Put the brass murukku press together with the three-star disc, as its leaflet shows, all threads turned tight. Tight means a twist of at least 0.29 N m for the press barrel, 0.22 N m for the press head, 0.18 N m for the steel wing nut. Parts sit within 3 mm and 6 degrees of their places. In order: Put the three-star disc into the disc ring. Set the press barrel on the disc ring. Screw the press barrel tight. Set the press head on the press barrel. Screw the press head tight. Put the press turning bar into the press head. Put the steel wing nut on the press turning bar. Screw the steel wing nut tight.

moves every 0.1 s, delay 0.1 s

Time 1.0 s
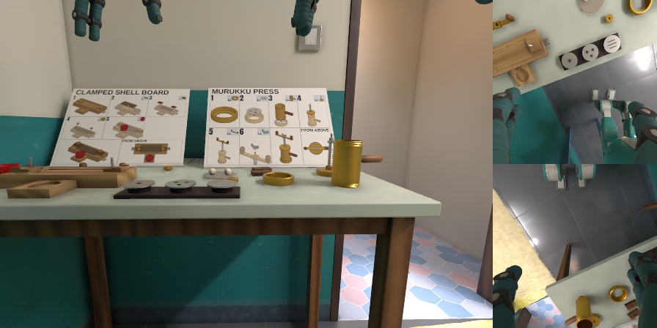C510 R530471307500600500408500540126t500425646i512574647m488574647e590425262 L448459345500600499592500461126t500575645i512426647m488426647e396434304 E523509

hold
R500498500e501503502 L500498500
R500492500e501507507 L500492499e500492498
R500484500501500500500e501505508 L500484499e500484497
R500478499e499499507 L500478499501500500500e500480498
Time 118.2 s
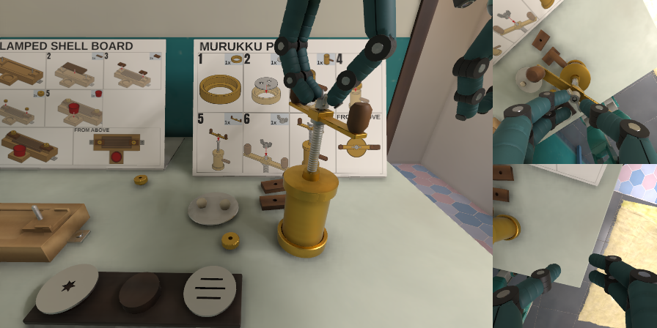C529 R569516317500600500595500531033t500474645i512525647m488525646e618463261 L518510310500600499569500427010t500514646i512486647m488488646e447453289 E501529

L500500503500558501500i500503499
L500500503499558500500
L501500503499559500500
L502500502500559500500i500503499
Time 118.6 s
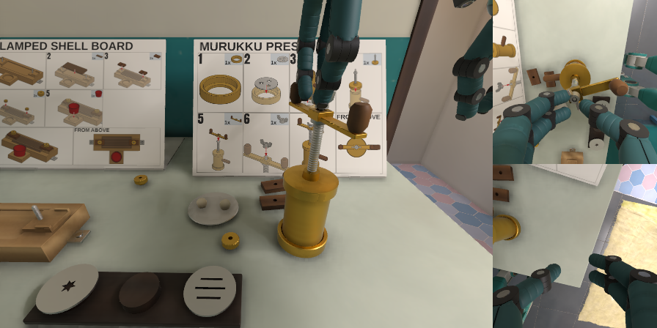C529 R569516317500600500595500531033t500474645i512525647m488525646e618463261 L517511311500600499487499401010t500514645i512486647m488488646e447454290 E501529

L503500502500559501500
L503500501500551501500i500504499
L501497500500509500500
L499494499500465500500
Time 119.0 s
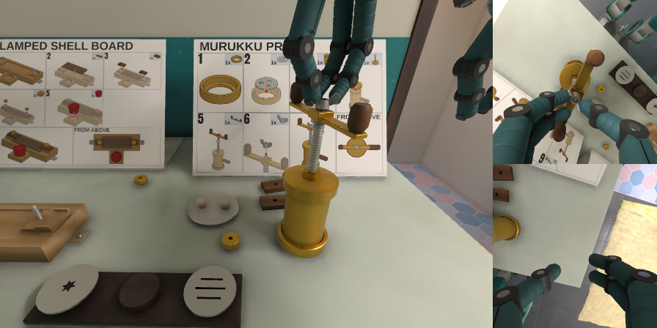C529 R569516317500600500595500531033t500474645i512525647m488525646e618463261 L518511312499600500417499444009t500514645i512487647m488488646e448456290 E501529

L498492498500445500500t500499500e497489499
L497493497501441499500i500499500
L498495497501441499500t500501500
L500497498500440499500t500501500
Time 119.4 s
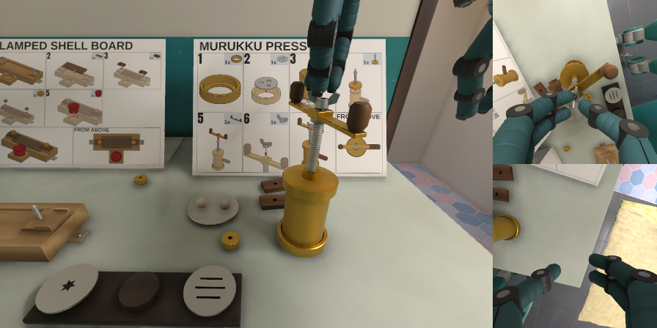C529 R569516317500600499595500531033t500474645i512525647m488525646e618462261 L517508312500600500471500404007t500513645i512490646m488488646e447452289 E501529

L501499498500441500500
L501500497500441500500
L501500497500441500500i500499500
L501500498501441499500
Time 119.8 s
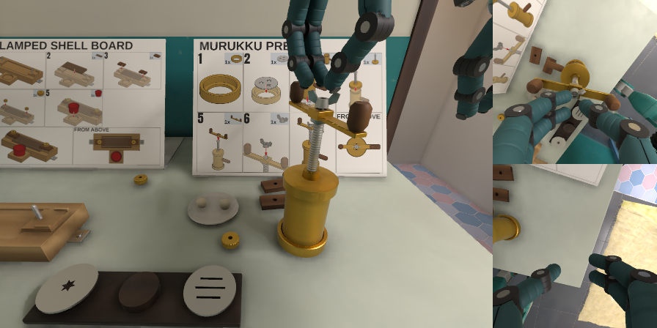C529 R569516317500600500595500531033t500474645i512525647m488525646e618462261 L518507310500600500557500418009t500514645i512488646m488488646e447450289 E501529

L502500499501441499500
L503500499500441500500
L503500500500441500500
L503500501501441500500
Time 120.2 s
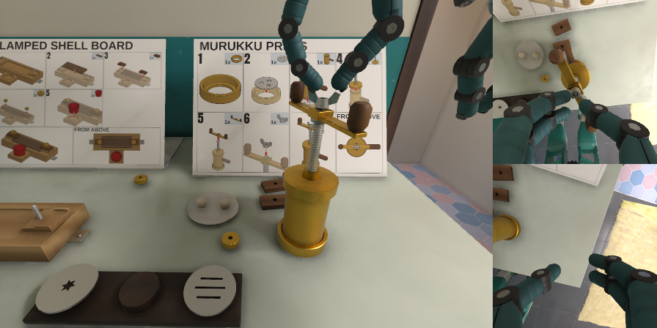C529 R569516317500600500595500531033t500474645i512525647m488525646e618462261 L518507310500600499600500493009t500514645i512487646m488488646e448448289 E501529

L502502501501441499500
L502505501501445499500
L501508501500468500500
L501509500500495500500
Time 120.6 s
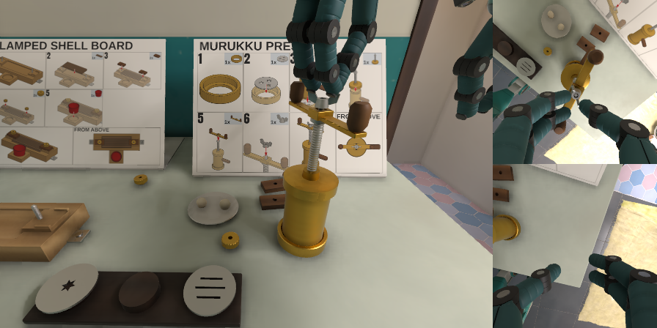C529 R569516317500600500595500531033t500474645i512525647m488525646e618462261 L519508310500600500569500572009t500514645i512487646m488488646e449446288 E501529

L499506499500525500500
L498503499499548500500
L497501499499557501500
L497501499500558501500t500499500
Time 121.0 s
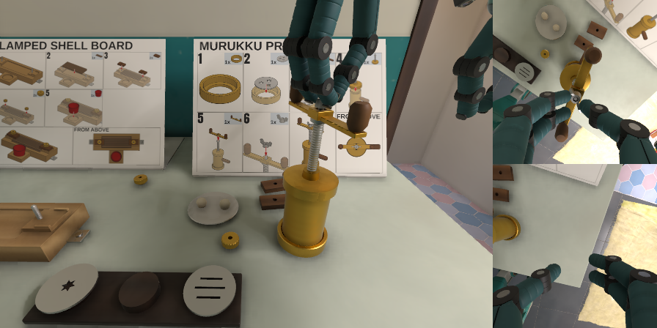C529 R569516317500600500595500531033t500474645i512525647m488525646e618462261 L519510310500600500587500549010t500514645i512487646m488488646e448449289 E501529

L497500499500558500500
L497500500499558500500i500501500
L498501501499558501500
L498500502500558501500t500498500
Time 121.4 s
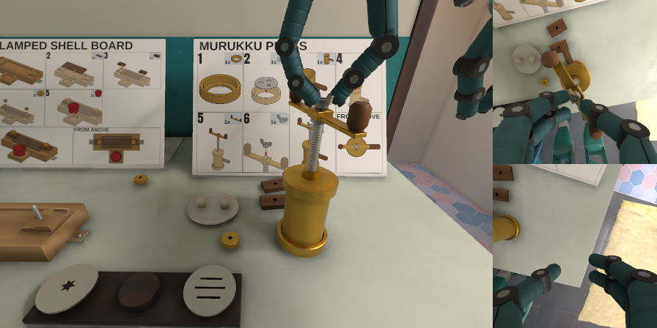C529 R569516317500600500595500531033t500474645i512525647m488525646e618462261 L518510310500600500593500464010t500515646i512487646m488488646e447451289 E501529

L498500502500558500500i500502500
L499501502499559500500e499501500
L500500503499559501500i500503500
L501500503500559501500
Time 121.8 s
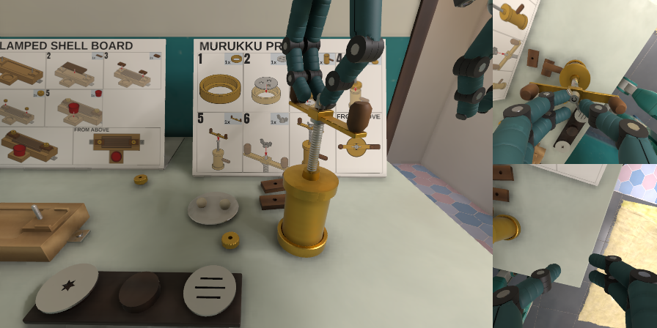C529 R569516317500600500595500531033t500474645i512525647m488525646e618462261 L517511311500600499531500405010t500514646i512486647m488488646e447452290 E501529

L501501503500559500500
L502500502499558500500i500503499
L502500502499559501500
L503501501500555501500
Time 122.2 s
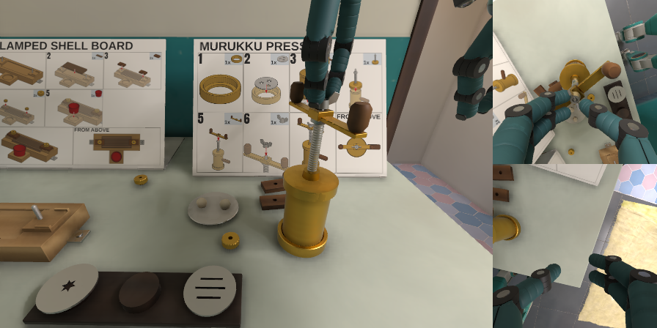C529 R569516317500600499595500531033t500474645i512525647m488525646e618462261 L518511312500600500446499416009t500514646i512487647m488488646e447454290 E501529

L502500500500534500500t500498499i500503499
L501500500500512500500
L500500500
hold
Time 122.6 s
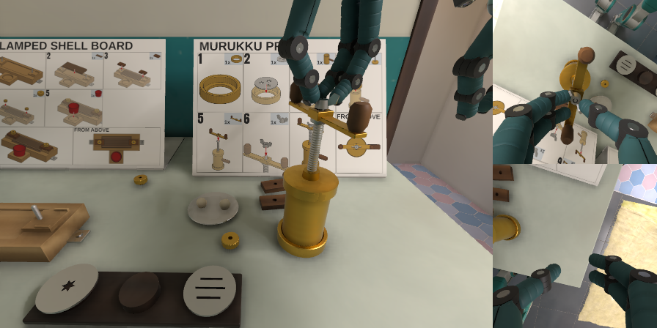C529 R569516317500600499595500531033t500474645i512525647m488525646e618462261 L518511312499600500411499455009t500514646i512488647m488488646e448455290 E501529

L500499500500495500500i500502499
L499496499500475500500
L497493498500453499500t500499499
L497492498501443499500i500501499
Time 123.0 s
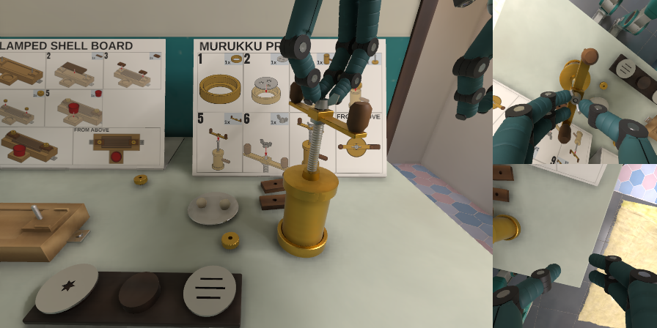C529 R569516317500600499595500531033t500474645i512525647m488525646e618462261 L518510312499600500419499441008t500513645i512488646m488488646e448454290 E501529

L498493498501442500500t500501500i500499500
L499495498500441500500
L500498497500441499500t500501501i500498501
L501499497500441499500
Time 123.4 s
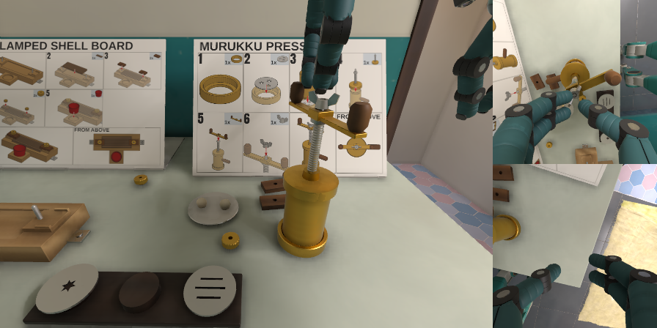C529 R569516317500600500595500531033t500474645i512525647m488525646e618462261 L517507311499600500493500400007t500513645i512489646m488488646e447451289 E501529

L501500497501440500500
L501500498501440500500
L502500498500442499500e501492498
L502500499500441499500
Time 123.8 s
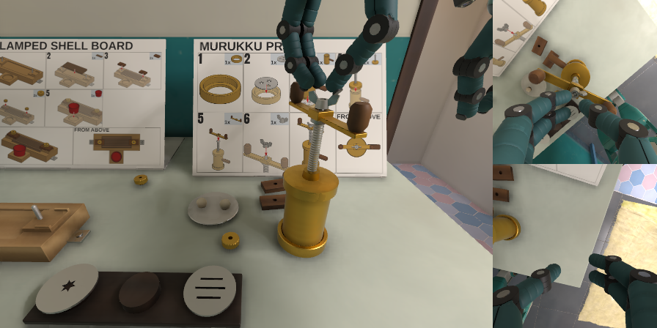C529 R569516317500600500595500531033t500474645i512525647m488525646e618462261 L518507310499600500574500433009t500513646i512488647m488488646e447450289 E501529

L502500500501441500500
L503501500500442500500
L503500500500441499500
L502502501501441499500
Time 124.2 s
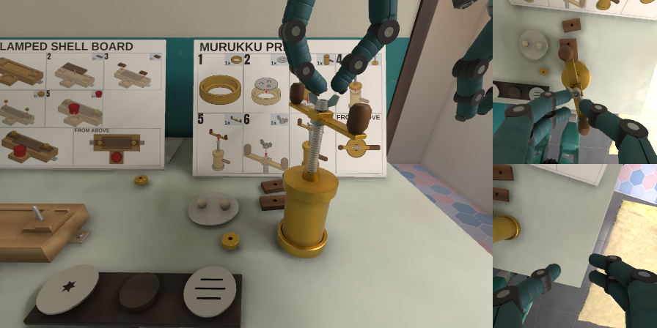C529 R569516317500600499595500531033t500474645i512525647m488525646e618463261 L519507310499600499599501515009t500513646i512488647m488488646e448447288 E501529

L502505501501446500500
L502507501500468500500
L500508500500494500500
L498507499500525500500
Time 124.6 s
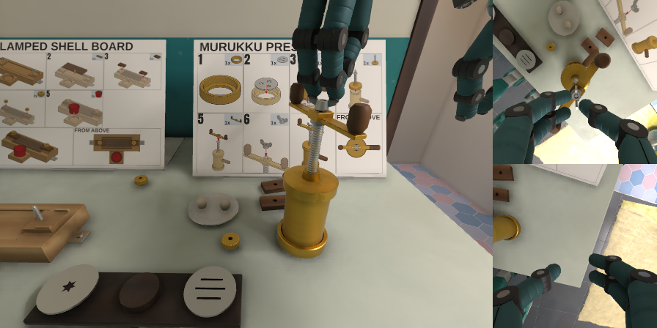C529 R569516317500600500595500531033t500474645i512525647m488525646e618463261 L520509310500600500564501577009t500513646i512488647m488488646e449446288 E501529

L498503499500548500500
L498501499499557501500
L497501499499558501500
L497501499499559500500
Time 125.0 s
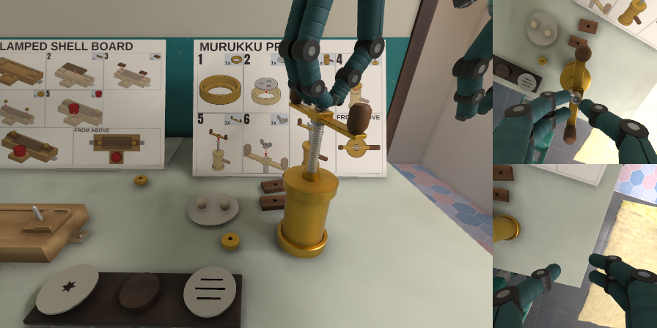C529 R569516317500600500595500531033t500474645i512525647m488525646e618463261 L519511310500600500596501529010t500514646i512487647m488488646e448449288 E501529

L497500500500559500500t500499499
L497500501500558501500
L498500501500558501500
L499500502499558500500
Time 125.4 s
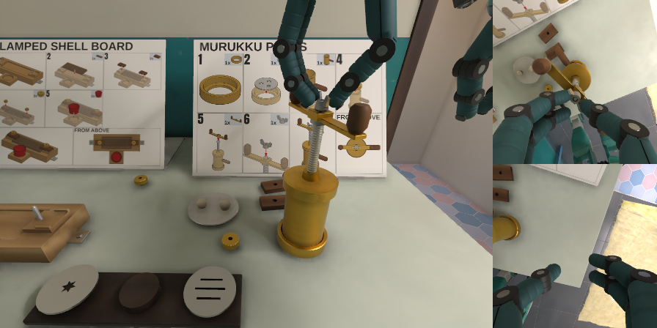C529 R569516317500600500595500531033t500474645i512525647m488525646e618463261 L518511310499600500583500444010t500515646i512487647m488488646e447451289 E501529

L498500503499558500500t500498499i500502499
L499500503500559500500
L500500503500559501500
L501500502500559501500t500498500
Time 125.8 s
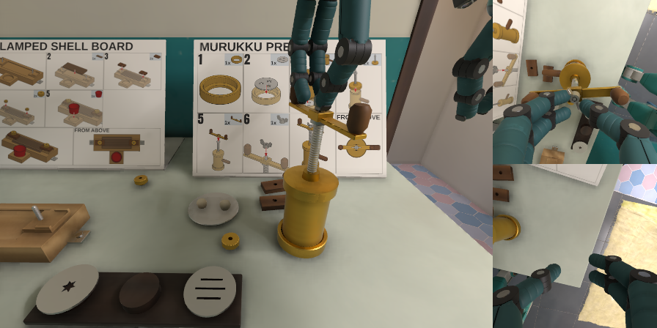C529 R569516317500600500595500531033t500474645i512525647m488525646e618463261 L517511311500600500509500400010t500514645i512486647m488488646e446453289 E501529

L502500502499559500500i500503499
L502500502499559500500
L503500501500550501500
L501497500500509500500
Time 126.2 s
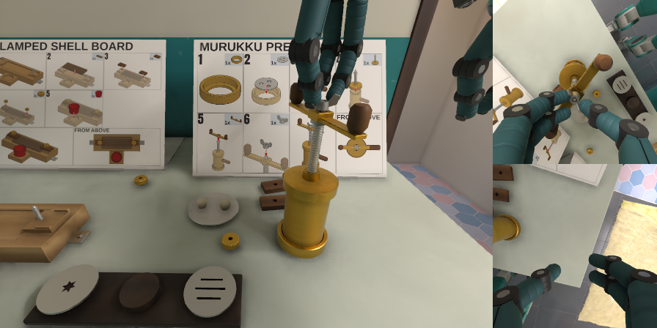C529 R569516317500600500595500531033t500474645i512525647m488525646e618463261 L517511312500600499428499431010t500514646i512486647m488488646e447455289 E501529

L499493498500465500500i500503499
L498492498501445500500i500503499e498489499
L498493498501441500500t500501500i500501500e498489499
L499495498500441499500i500499500e498492499
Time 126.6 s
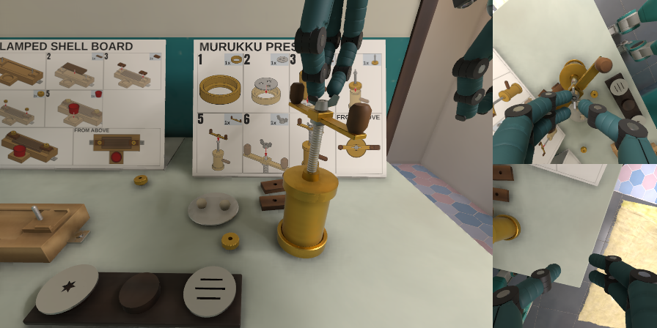C529 R569516317500600500595500531033t500474645i512525647m488525646e618463261 L517509312499600500451499413007t500512645i512489646m488488646e447453289 E501529

L500497497500441499500i500498501
L500499497501441500500
L501500497501441500500
L501500498500441499500
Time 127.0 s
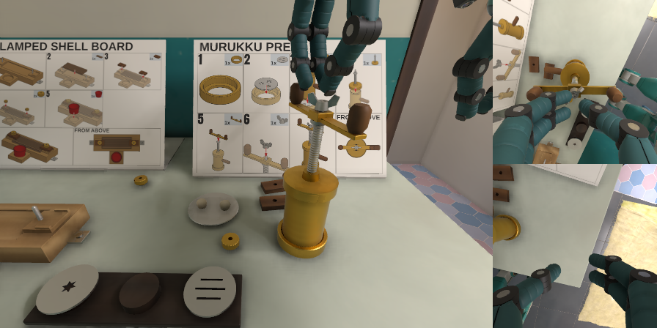C529 R569516317500600500595500531033t500474645i512525647m488525646e618463261 L517507311499600500537500407009t500514645i512488647m488488646e447450289 E501529

L501500498500441499500
L502500499501441500500
L503500499501441500500
L503500500500441499500
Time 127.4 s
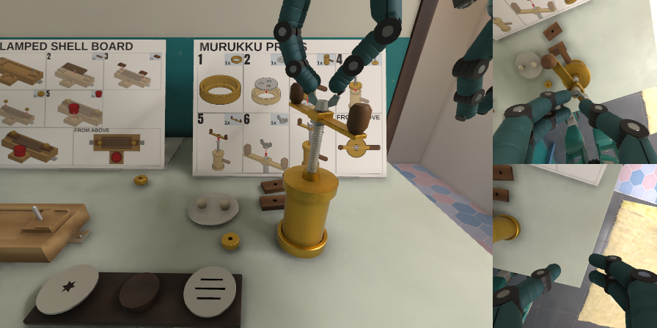C529 R569516317500600499595500531033t500474645i512525647m488525646e618463261 L518507310499600500596501471009t500514645i512488647m488488646e447448288 E501529

L503500501500442499500
L502503501501442500500
L502505501501445500500
L502507501500468500500
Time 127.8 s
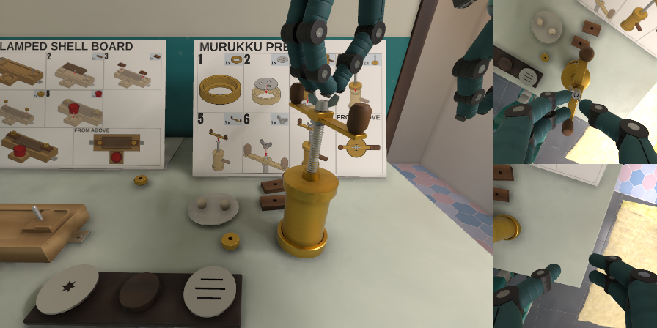C529 R569516317500600500595500531033t500474645i512525647m488525646e618463261 L519508310499600500582501557009t500514645i512488647m488488646e449446288 E501529

L500509500500495500500
L499507499500525500500
L498502499500548500500e497503501
L498501499499557500500
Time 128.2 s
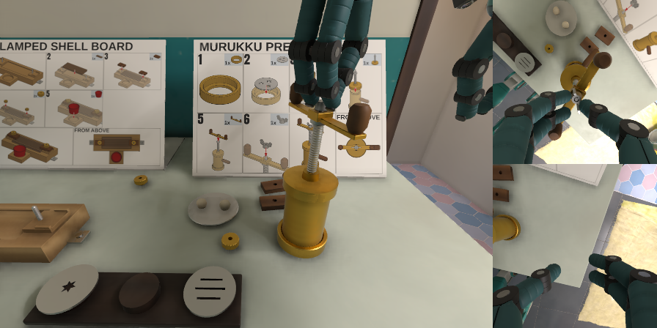C529 R569516317500600499595500531033t500474645i512525647m488525646e618463261 L519511310499600500575501566009t500514646i512488647m488488646e449447288 E501529

L497501498499558501500
L497501499499558501500
L497500500500559500500
L497500501500559500500t500498499
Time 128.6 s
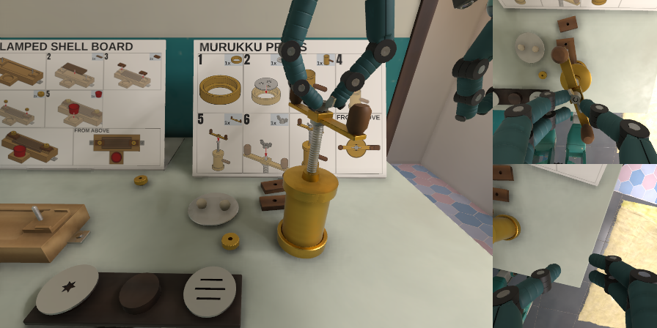C529 R569516317500600499595500531033t500474645i512525647m488525646e618463261 L518511310499600499599501486010t500515646i512487647m488488646e448449289 E501529

L497500502499558501500i500501499
L498500502499558501500
L499500502500559500500i500502499
L499500503500559500500t500498500
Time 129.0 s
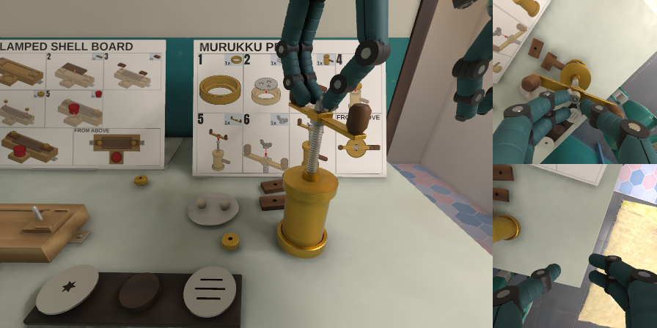C529 R569516317500600499595500531033t500474645i512525647m488525646e618463261 L517511310499600499551500414010t500514645i512486647m488488646e447452289 E501529

L500500503499558501500
L501500503499559501500i500503499
L502500502500559500500
L502500502500559500500
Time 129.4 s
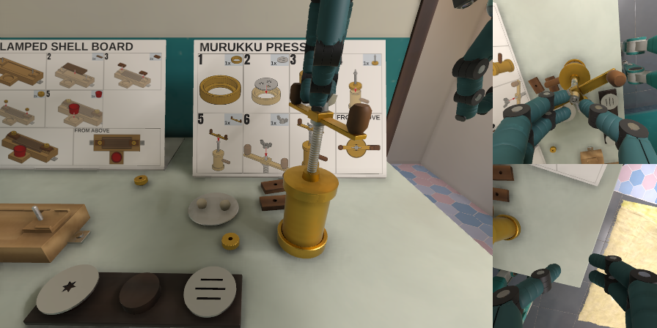C529 R569516317500600500595500531033t500474645i512525647m488525646e618463261 L517511312499600499465499406010t500514646i512486647m488488646e447454289 E501529

L502500501499554500500i500504499
L502500500499534500500
L501500500500512500500
hold
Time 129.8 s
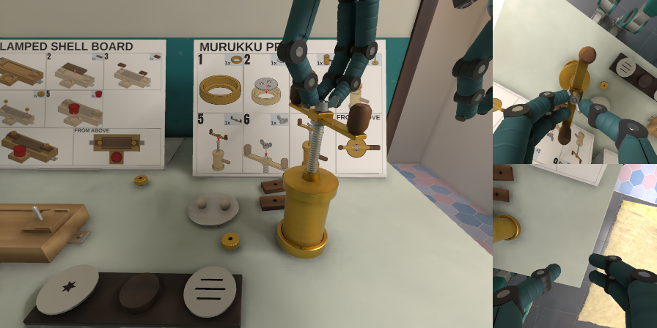C529 R569516317500600500595500531033t500474645i512525647m488525646e618463261 L518511312500600499412500453009t500513646i512487647m488488646e448455289 E501529

Lt500499499
L500499499500496500500
L499496499500475500500
L499493499501453500500
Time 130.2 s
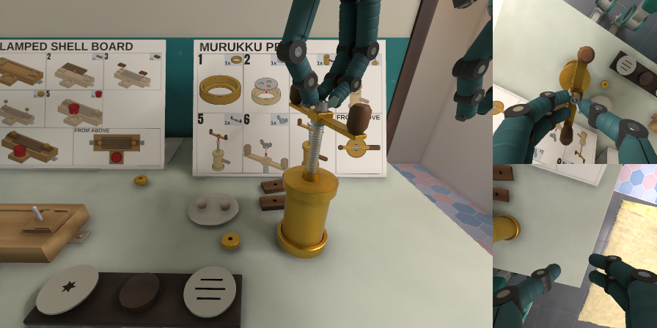C529 R569516317500600500595500531033t500474645i512525647m488525646e618463261 L518511312500600499412500453009t500513645i512488647m488488646e448455289 E501529

L498492498501443500500t500501500e498489499
L498494497500441499500i500499500e498489500
L499496498500441499500i500498501
L500497498500441500500
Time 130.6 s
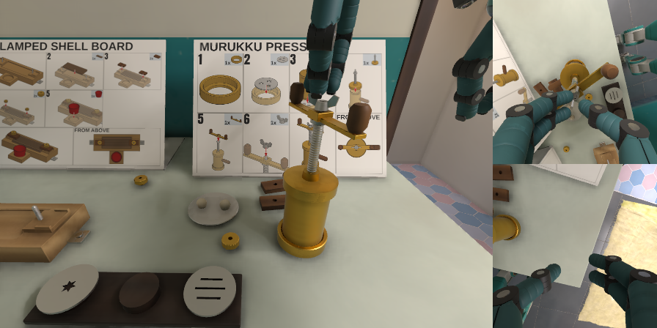C529 R569516317500600500595500531033t500474645i512525647m488525646e618463261 L517508311500600500472500404007t500513645i512490646m488488646e447451289 E501529

L500497498501441500500
L501500497501442500500
L501501497500441499500
L502500498500441499500
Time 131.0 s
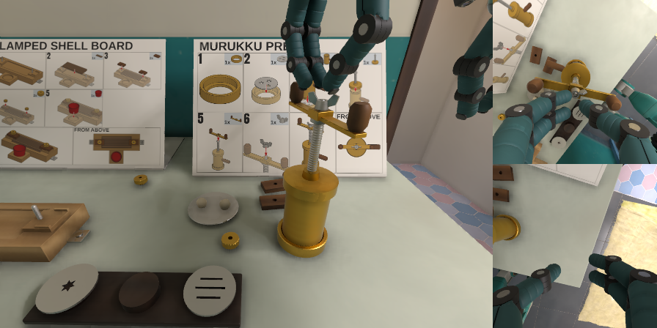C529 R569516317500600500595500531033t500474645i512525647m488525646e618462261 L517507311499600500557500418009t500514645i512488647m488488646e447448289 E501529

L502500499501441500500
L503500499501441500500
L503500500500441499500
L503500501500441499500
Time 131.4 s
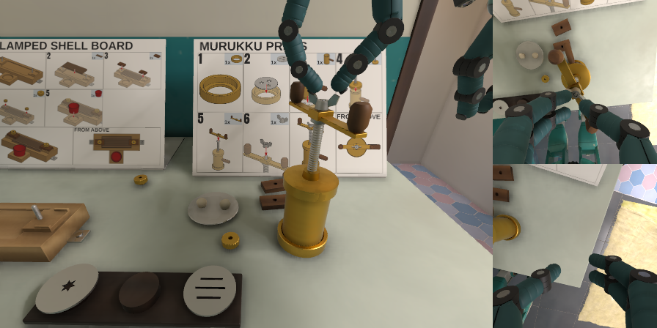C529 R569516317500600500595500531033t500474645i512525647m488525646e618462261 L518507310499600500600501493009t500514645i512488647m488488646e448446288 E501529

L502502501501440500500
L502505501501445500500
L501508501500467500500e502497499
L500508500500495500500
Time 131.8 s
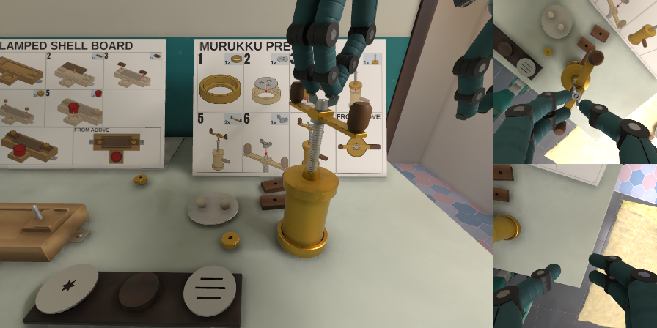C529 R569516317500600500595500531033t500474645i512525647m488525646e618462261 L519508310499600500570501572009t500514645i512488647m488488646e449444288 E501529

L499506500500525500500
L498503499499548500500
L498501499499557500500
L497501499500559500500
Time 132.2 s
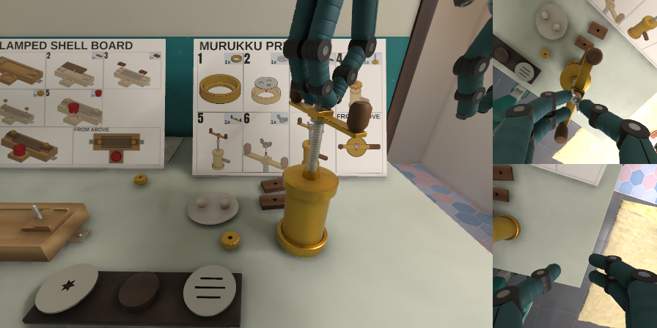C529 R569516317500600500595500531033t500474645i512525647m488525646e618462261 L519511310500600499587501549009t500514645i512488647m488488646e449446288 E501529

L497500499500558500500t500499500
L497500500500558501500
L498500501499559501500
L498501501499559501500
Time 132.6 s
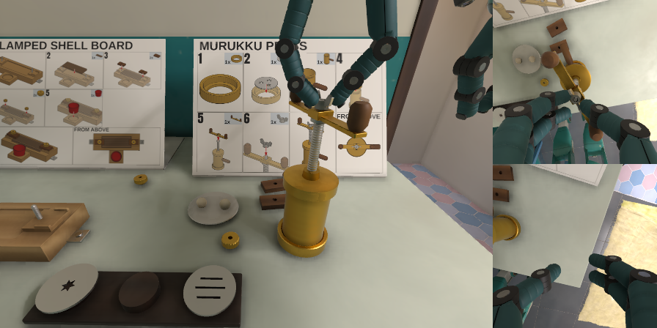C529 R569516317500600500595500531033t500474645i512525647m488525646e618462261 L518511310500600500593500464010t500515645i512487647m488488646e447449289 E501529

L498501502500558500500t500498500i500501499
L499500503500559500500
L499500503499559501500
L500500503499559501500i500502499
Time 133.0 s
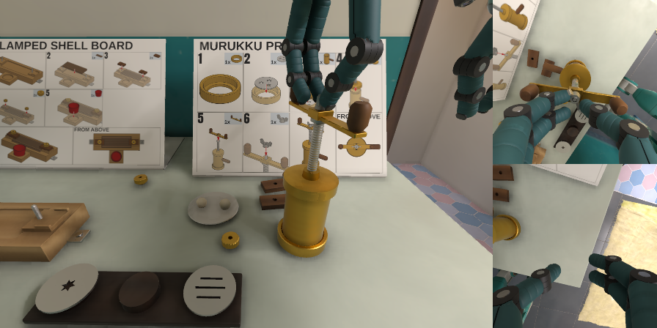C529 R569516317500600500595500531033t500474645i512525647m488525646e618462261 L517511311500600500531500405010t500514646i512486647m488488646e447451289 E501529

L501501503500558500500
L502501502500558500500
L502500502500559500500i500502499e503500499
L502499502499550501500i500503499
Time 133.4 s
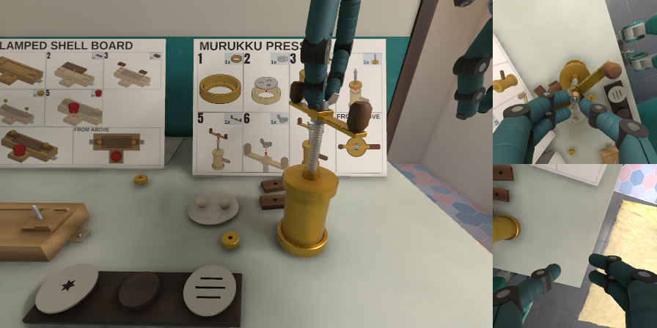C529 R569516317500600500595500531033t500474645i512525647m488525646e618462261 L517511312500600500445500416010t500514646i512487647m488488646e447453290 E501529

L501497500500510500500
L499495498500465499500
L498491498501445500500
L498492498501441500500t500500499i500501500
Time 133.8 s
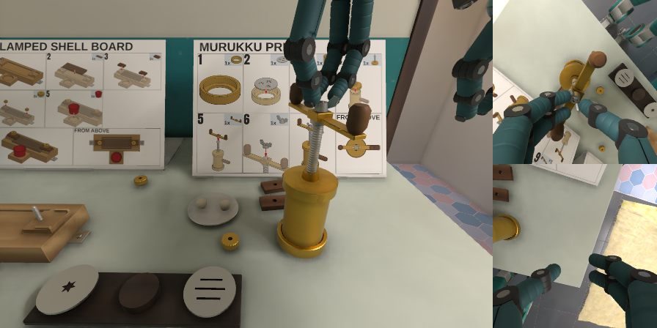C529 R569516317500600499595500531033t500474645i512525647m488525646e618463261 L518510312500600499433500426008t500513646i512488646m488488646e447453289 E501529

L499496497500441499500t500501500i500499501
L500498497500441499500
L500498498500441500500
L501499498500441500500
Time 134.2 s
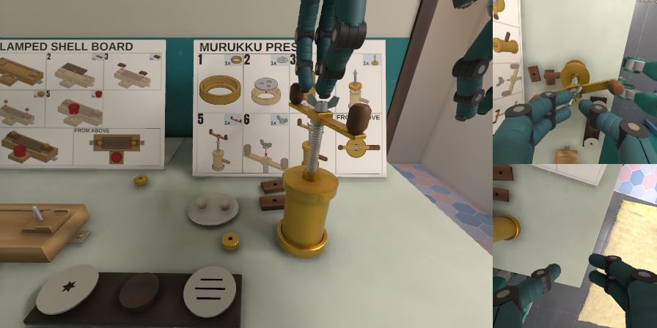C529 R569516317500600499595500531033t500474645i512525647m488525646e618463261 L517508311500600500516500401008t500513645i512488646m488488646e447450289 E501529

L501500498501442500500
L502500497501442500500e501491499
L502500498501441499500
L502500499501441499500
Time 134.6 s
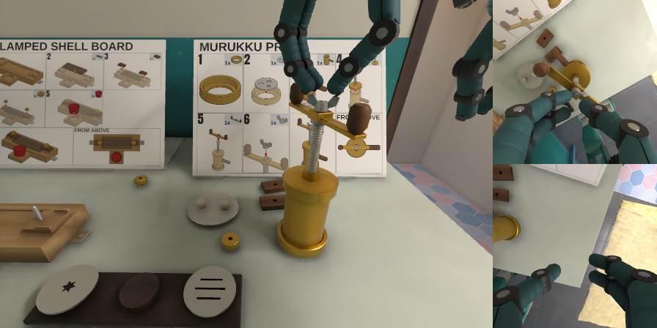C529 R569516317500600500595500531033t500474645i512525647m488525646e618463261 L518507310499600500587500450009t500514645i512488647m488488646e447447288 E501529

L503499500500441499500
L503501500500441499500
L503503501500441500500
L503505502500445500500
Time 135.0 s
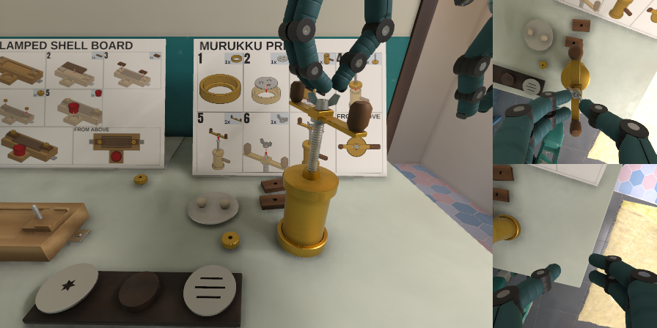C529 R569515317500600500595500531033t500474645i512525647m488525646e618462261 L519507310500600500593500537009t500514645i512488647m488488646e448444288 E501529

L501507501500468500500
L499509500500495500500
L499507499500525500500
L498503499500548500500
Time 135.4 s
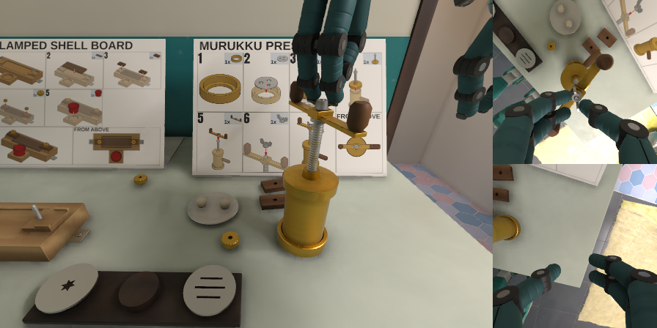C529 R569516317500600500595500531033t500474645i512525647m488525646e618462261 L520510310500600499565501576009t500514646i512488647m488488646e449444288 E501529

L498500499500556500500
L497501499500558501500e497503501
L497500499499558501500t500499500
L497500500499559501500
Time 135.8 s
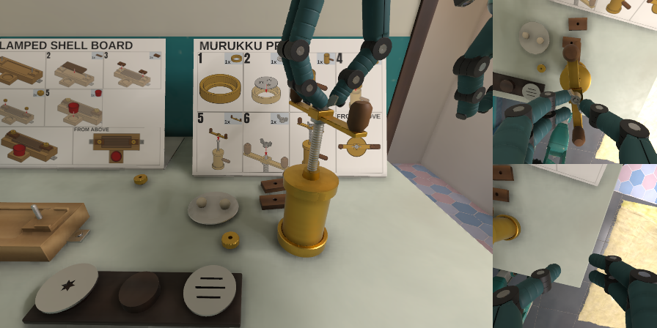C529 R569516317500600499595500531033t500474645i512525647m488525646e618462261 L519511310500600500600500508010t500515646i512487647m488488646e448447288 E501529

L498501501499558500500t500498499
L498500502500559500500
L498500502500559500500i500501499
L499500502499559501500
